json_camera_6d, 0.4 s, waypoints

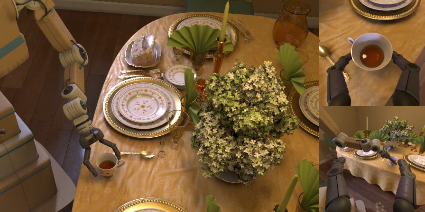R -552 35 1526, 92 -21 33, 38 70 -61, 126, tips 0 -74 146, 0 74 147. L -194 218 1638, 47 88 12, -75 46 -47, 88, tips 0 53 146, 0 -52 146. Camera 1396, 3 -68 -73
{"right": {"position": [-0.552, 0.035, 1.526], "rotation": [0.106, -0.686, -0.720, 0.376, 0.698, -0.609], "gripper": 0.126, "thumb": [0.000, -0.074, 0.146], "index": [0.000, 0.074, 0.147]}, "left": {"position": [-0.194, 0.218, 1.638], "rotation": [0.470, -0.133, -0.872, -0.748, 0.464, -0.474], "gripper": 0.088, "thumb": [0.000, 0.053, 0.146], "index": [0.000, -0.052, 0.146]}}

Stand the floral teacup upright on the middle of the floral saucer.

{"right": {"position": [-0.552, 0.035, 1.526], "rotation": [0.107, -0.686, -0.719, 0.376, 0.698, -0.610], "gripper": 0.126, "thumb": [0.000, -0.074, 0.146], "index": [0.000, 0.074, 0.147]}, "left": {"position": [-0.194, 0.218, 1.638], "rotation": [0.470, -0.133, -0.873, -0.748, 0.464, -0.474], "gripper": 0.071, "thumb": [0.000, 0.047, 0.146], "index": [0.000, -0.041, 0.142]}}
